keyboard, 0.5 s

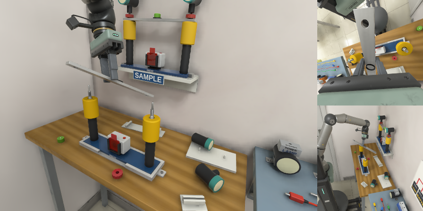R -138 119 482, 19 91 -36, -70 39 60, 32. Base. Camera 394, 3 38 92, 100 -7 0

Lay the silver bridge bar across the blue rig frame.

> i11 e49 l20 x32
